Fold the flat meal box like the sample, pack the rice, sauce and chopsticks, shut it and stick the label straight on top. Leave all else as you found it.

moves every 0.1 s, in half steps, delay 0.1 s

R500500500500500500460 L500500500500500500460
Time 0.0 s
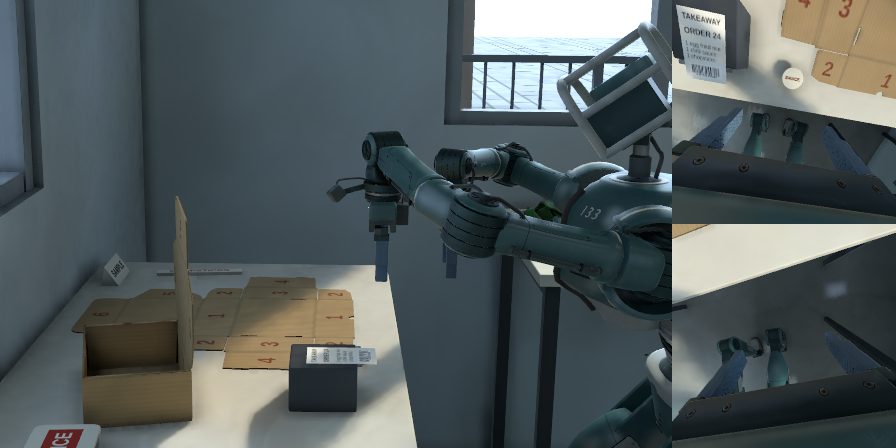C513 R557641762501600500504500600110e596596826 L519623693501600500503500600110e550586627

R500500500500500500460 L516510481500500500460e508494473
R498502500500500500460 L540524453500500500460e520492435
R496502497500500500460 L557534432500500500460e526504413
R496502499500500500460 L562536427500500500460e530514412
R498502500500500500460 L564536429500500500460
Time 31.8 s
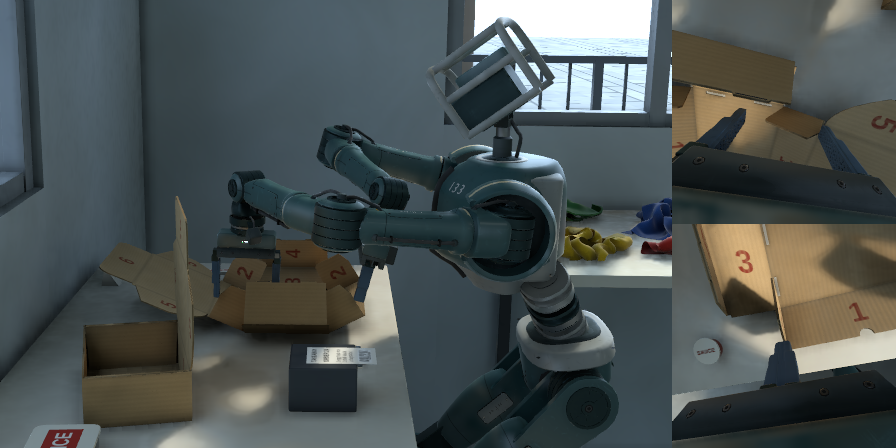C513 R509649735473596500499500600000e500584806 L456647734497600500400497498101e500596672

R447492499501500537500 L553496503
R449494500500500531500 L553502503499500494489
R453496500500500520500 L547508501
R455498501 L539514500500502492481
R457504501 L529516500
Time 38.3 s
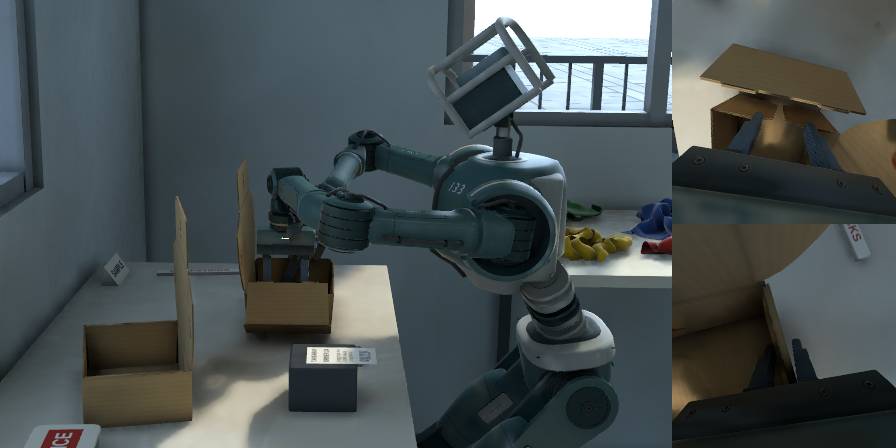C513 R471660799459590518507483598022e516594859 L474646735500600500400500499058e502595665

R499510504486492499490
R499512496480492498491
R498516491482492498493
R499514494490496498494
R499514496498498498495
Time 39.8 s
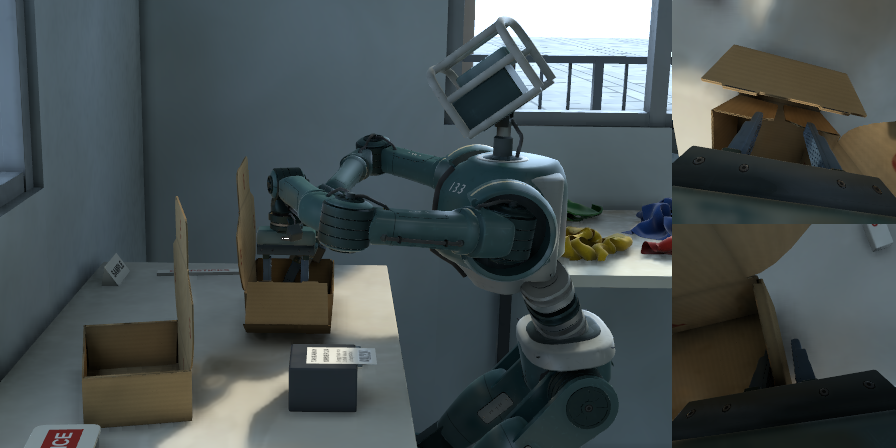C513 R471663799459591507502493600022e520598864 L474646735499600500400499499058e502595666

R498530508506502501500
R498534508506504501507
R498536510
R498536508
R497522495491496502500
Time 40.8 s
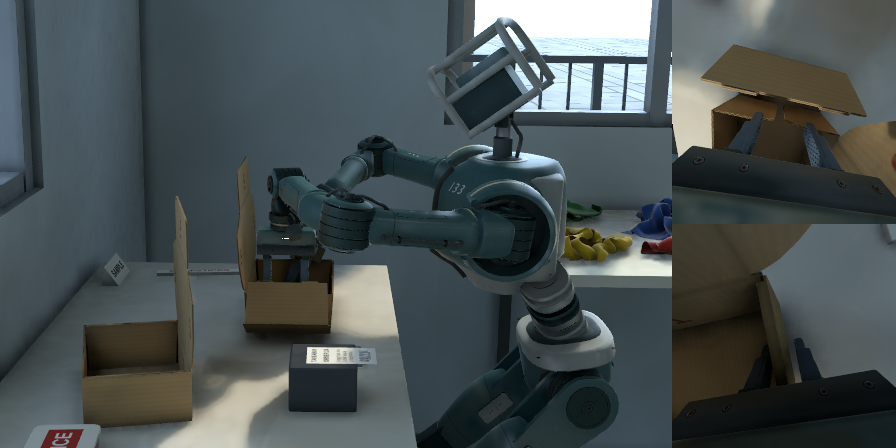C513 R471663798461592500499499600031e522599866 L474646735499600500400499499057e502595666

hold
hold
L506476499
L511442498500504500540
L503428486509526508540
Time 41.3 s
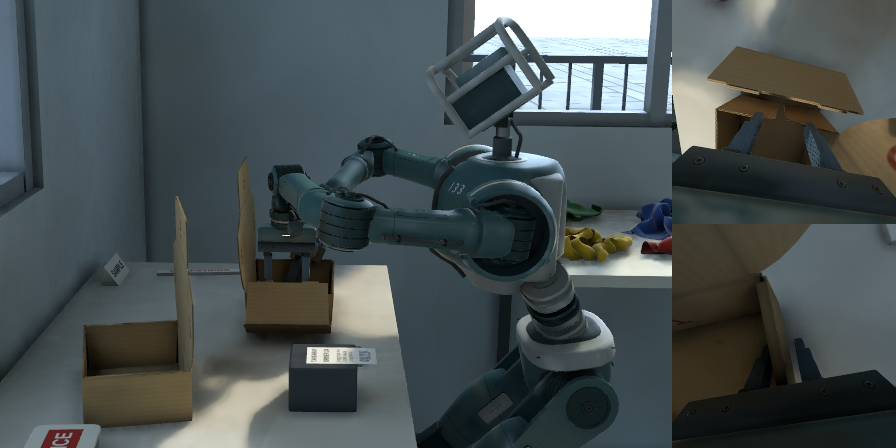C513 R471663798460592500499500600031e522599866 L475643735500600500400500499058e503594666

L494440472517550516540
L489448463520560521540
L492452462520562522532
L492458460522564521500
L491470455522564521500
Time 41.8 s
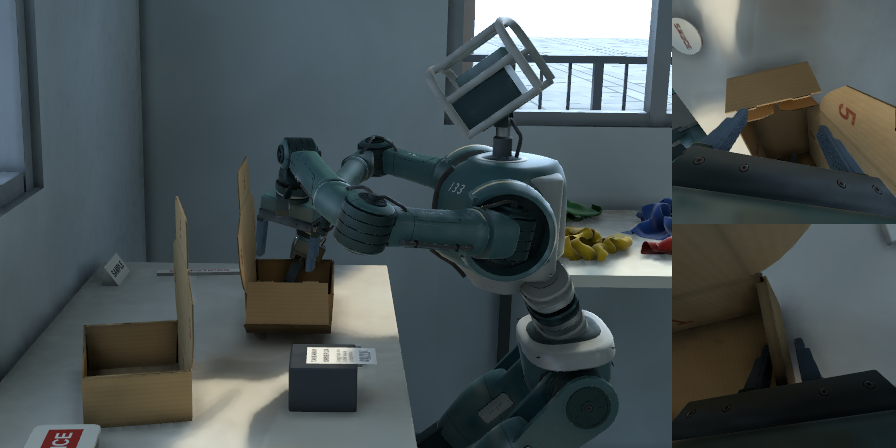C513 R471663798460592500499500600031e522599866 L473626726487597522415478548105e512593649

L487490454520562521500e550528437
L488510461520562522500
L492532472520564522500
L497548483520564521500
L508558502520564521500
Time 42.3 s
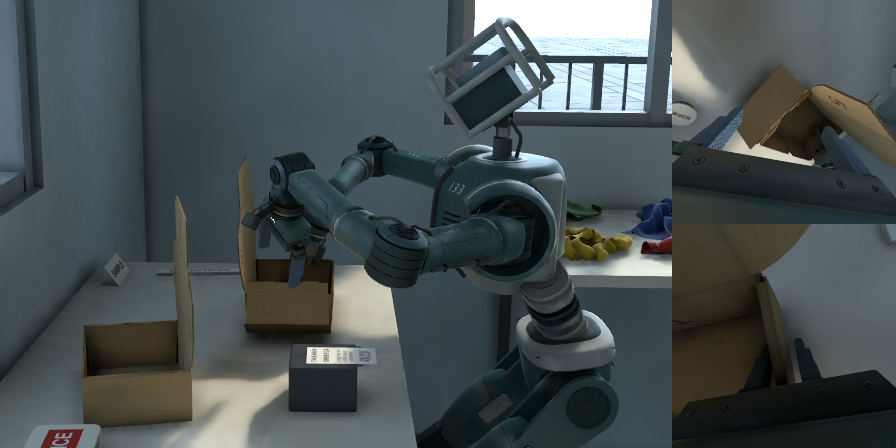C513 R471663798460592500499500600031e522599866 L471629717488588545455454577110e522600637

L517560516520560521500
L521550519517550518500
L516536513514536513500
L509518508507520507500
L502508502
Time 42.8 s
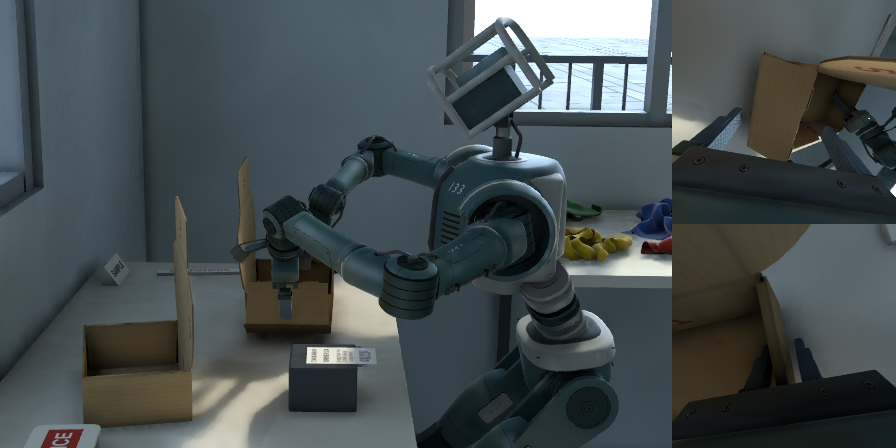C513 R471663798460592500499500600031e522599866 L475641720499579562498438579110e527612633

hold
hold
hold
L499520514
L498540528
L499548535
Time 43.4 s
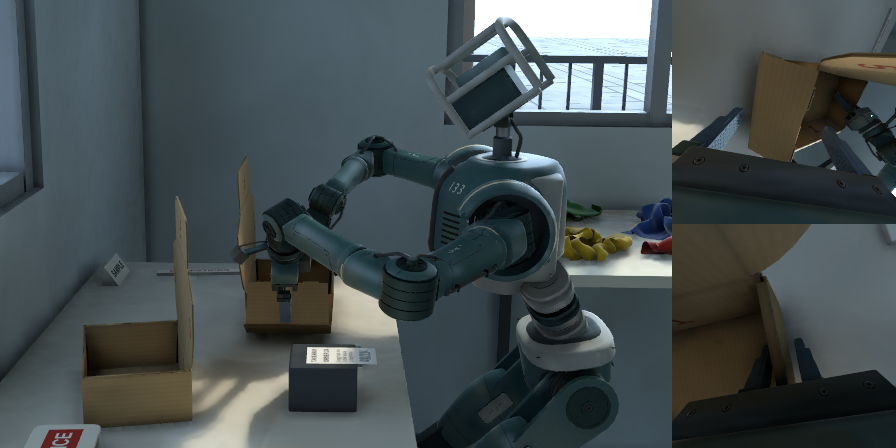C513 R471663798460592500499500600031e522599866 L475643721499579561499439579110e527613633

L497540532
L499512535e483502515
L499482536e478486516
L498462538
L497460542500500500486
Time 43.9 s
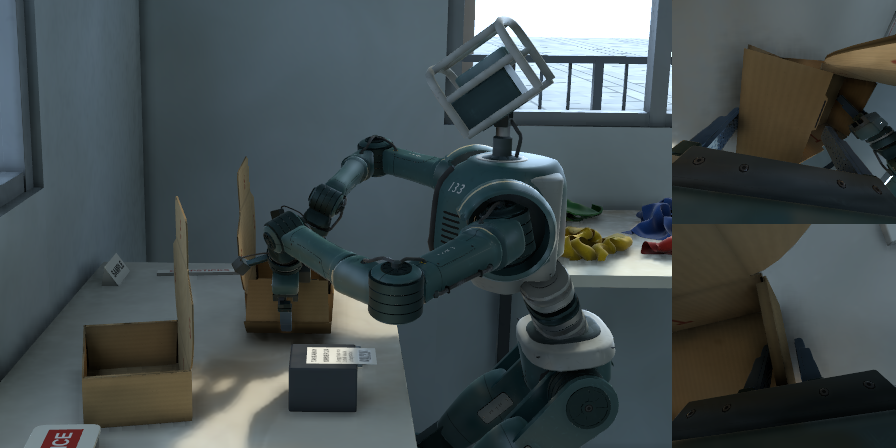C513 R471663798460592500499500600031e522599866 L475648730499579561499439579110e522615638

L499470547496500499500
L499484545492500500472
L499496535490500500500
L497504522487500501477
L498512508480500500500
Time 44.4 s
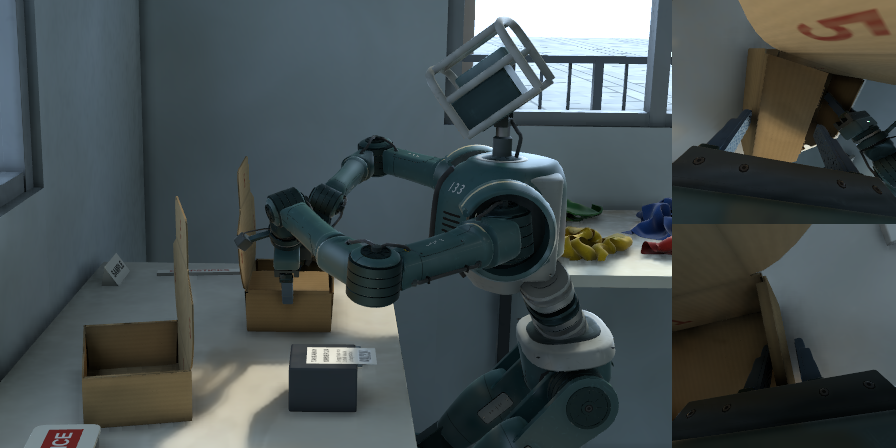C513 R471663798460592500499500600031e522599866 L475642741499582557499443582083e513611646

L498518498471500500485
L501522496466500505500
L500524498467500512495
L500524498468498518500
L498528500468496524496
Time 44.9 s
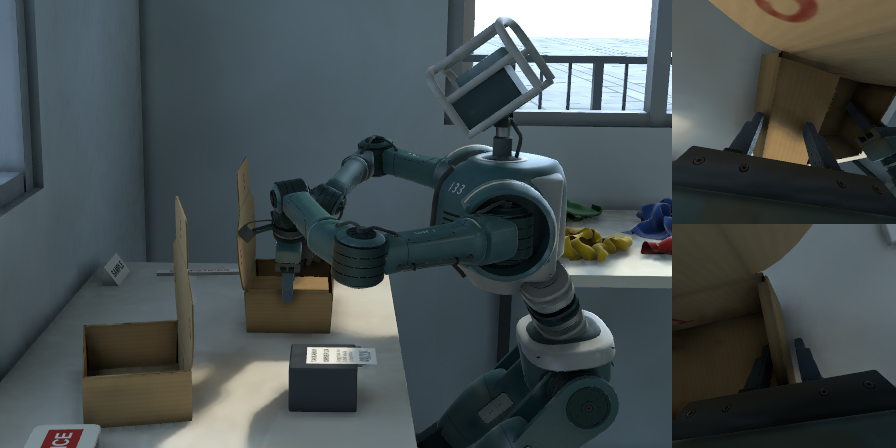C513 R471663798460592500499500600031e522599866 L475646741495594534501466594056e507605654

L495532497467494530500
L490540498466492534500
L483538494464490535500
L478532489465488532493
L483530482465488519500
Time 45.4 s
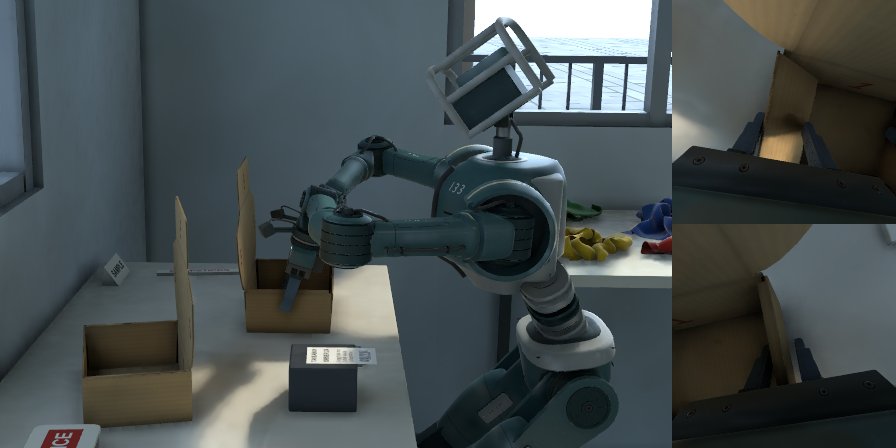C513 R471663798460592500499500600031e522599866 L473654740467595502499497600052e502600664

L493528476468488506490
L499520477480490500500
L499516484492496498490
L500514482496498499490
L500512482498498500490
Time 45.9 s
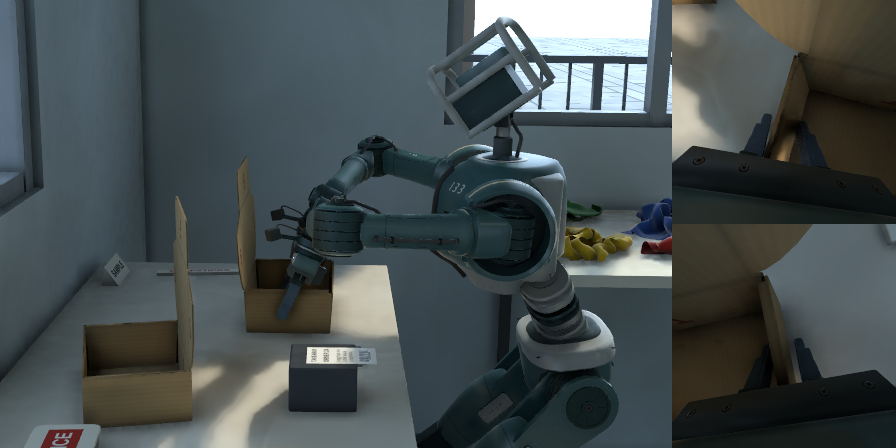C513 R471663798460592500499500600031e522599866 L471659735460589480491518598033e500599672

L500512480496498499490
L500510482498498500490
L500508488506502499490
L499508496515506499490
L497512504519508498491
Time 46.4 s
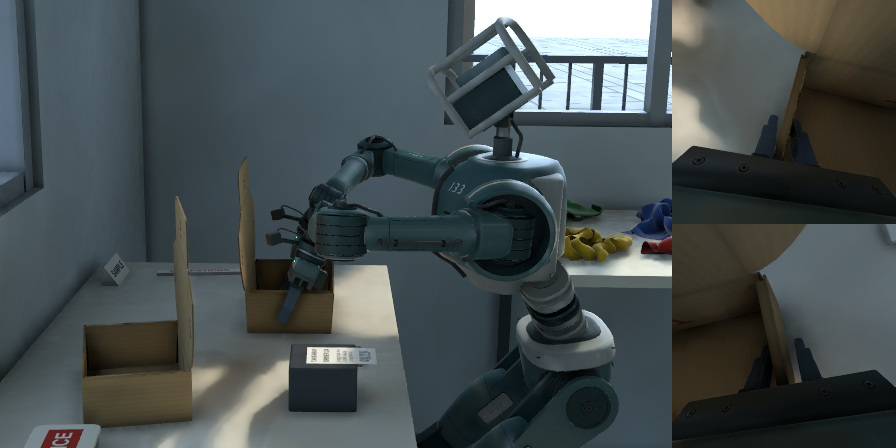C513 R471663797460592500499500600031e521599866 L471660733459590485493513599018e501600668

R497510504 L496514507518508500493
L499514506511504498494
L499514504500502498495
hold
hold
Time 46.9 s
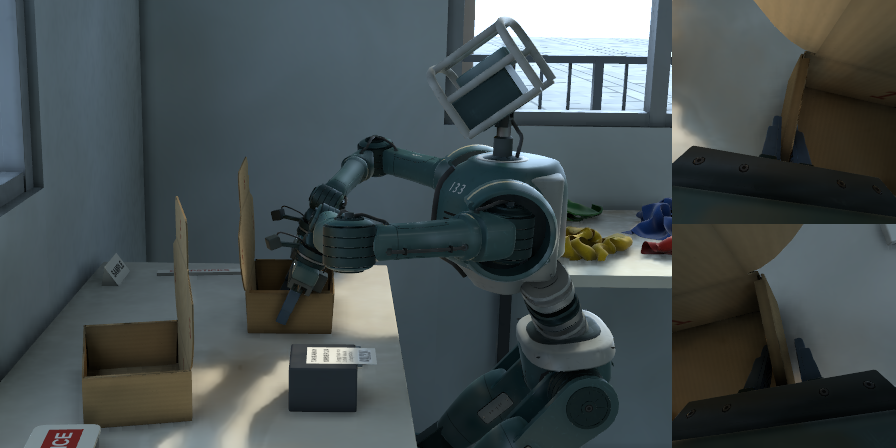C513 R471663797460592500499499600031e521599865 L471660734458591499498500600009e504602661

L499510496496500497513
L498508489493498496500
L499518487490498498500
L498524491494498499500
L499524494496498499500
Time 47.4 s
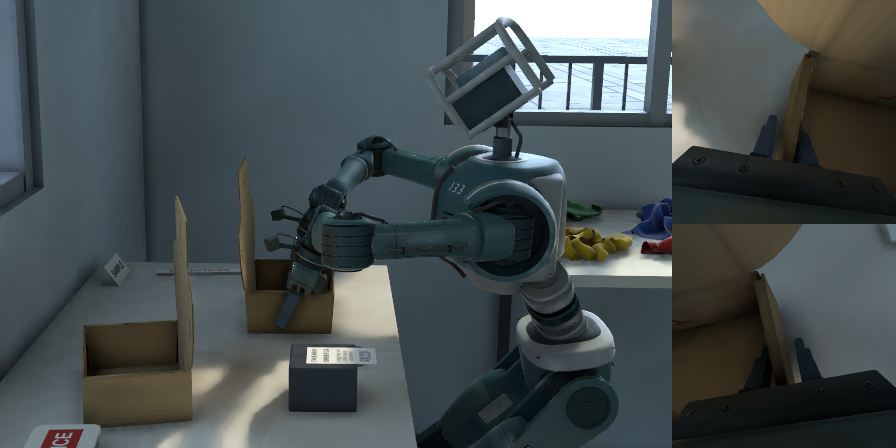C513 R471663797460592500500499600031e521599865 L471661733459591495497504600022e503602662

L499524494494498499500
L500524492492498498500
L500526492492496500505
L498530491
L498534491494498501505
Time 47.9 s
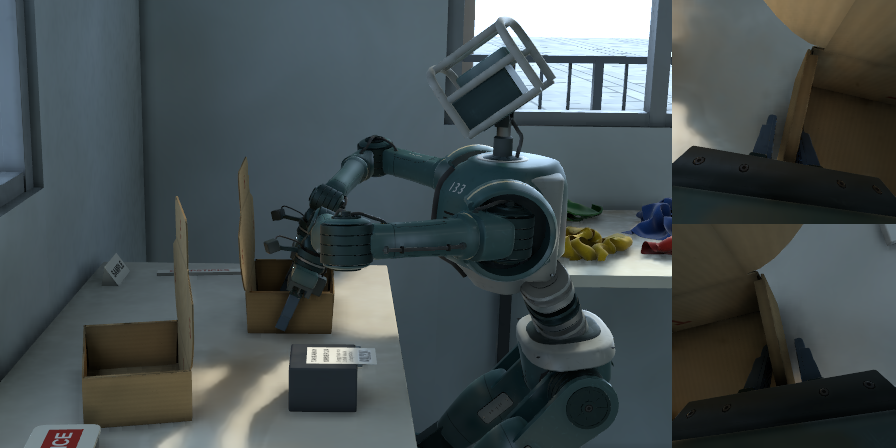C513 R471663797460591500500499600031e521599865 L471663732460591491496508600026e503602664

L498538491494498501500
L497536493
L497514504507504504500
L497492516519508506500
L495488513515506507500
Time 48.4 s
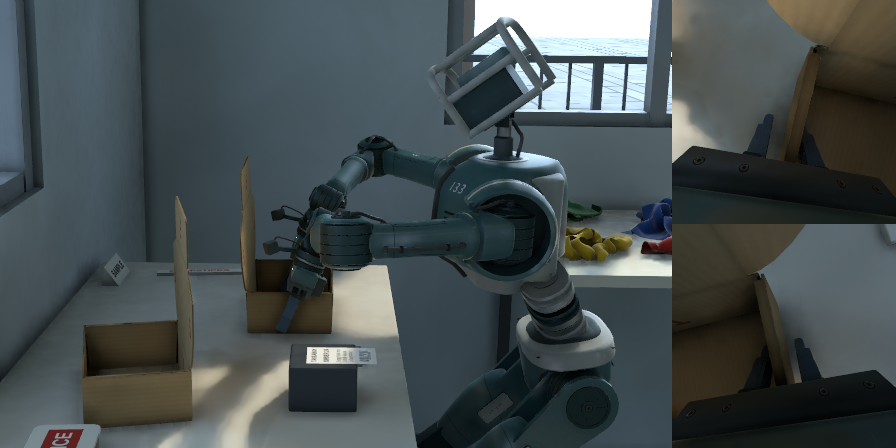C513 R471663797460592500500499600031e521599865 L472663732462592492496507600031e503603663

L496490507507504506500
hold
hold
R498468502 L498460500
R498424502e512464509 L498418500
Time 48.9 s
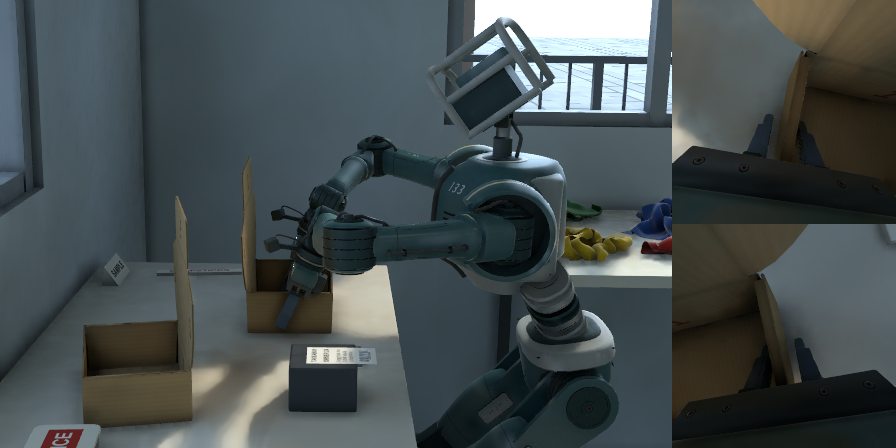C513 R471663797460592500500499600031e521599866 L471661734459591500499500600031e504603661

R500396500e515448505 L502396500
R506400501498500500500 L507402493500498500500e511442496
R529424510497510495500 L527434469501488494500e519462477
R555446522498524489500 L551464443502478490540e530480453
R578468528497532485500 L566486428503474486540
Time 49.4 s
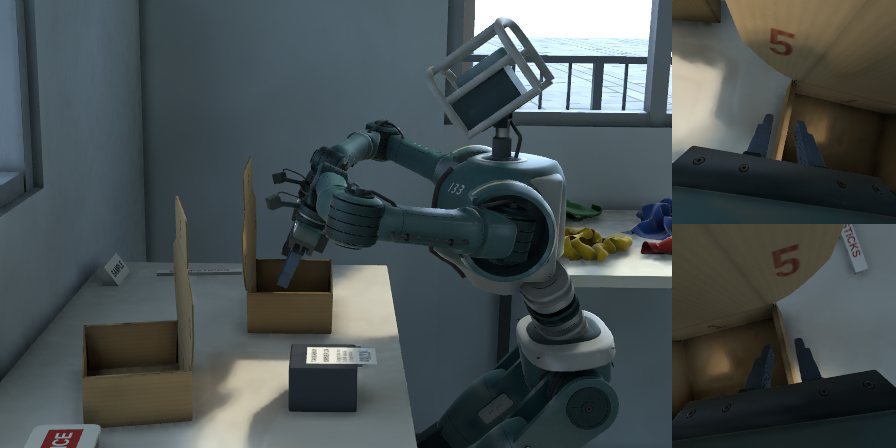C513 R473641799461592500502501600031e526589867 L473639732460592499496499600031e507591658

R591484533495536483500 L569492424503472486540
R595488534495538483500 L569492424503472486540
R595488534496540481500 L569492424503472486540
R595486534496540481500 L569490424503472486540
R589488535495538483500 L569490424503472486540
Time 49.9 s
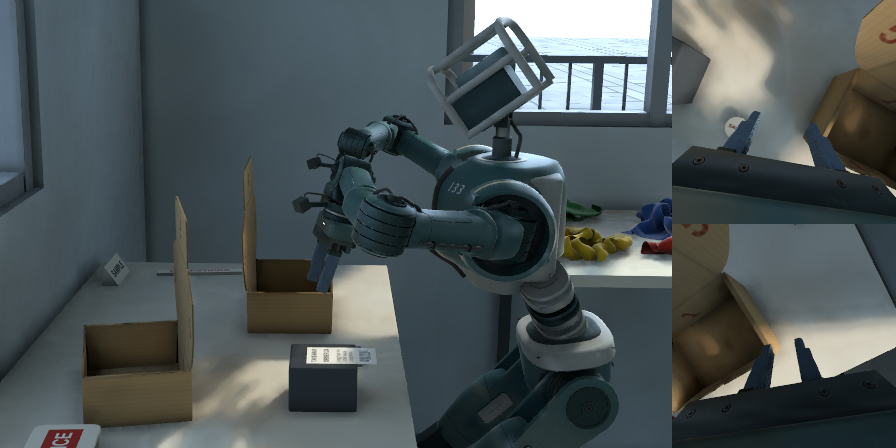C513 R496635807476597507534502594031e535587873 L491635712472596494471498596069e519590642

R557492522498524489500 L569490424503472486532
R521498506 L564490429503474486500
L542494456502484490500
L515500485501494496500
hold
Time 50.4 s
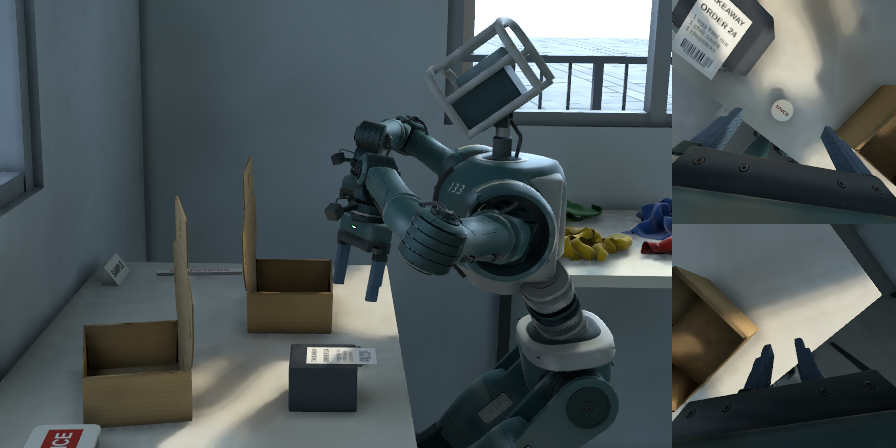C513 R509633811485598509550500586031e541587877 L507633694484598492451499587110e536593628

hold
hold
B499502499
L500500500 B499505496
B499509493
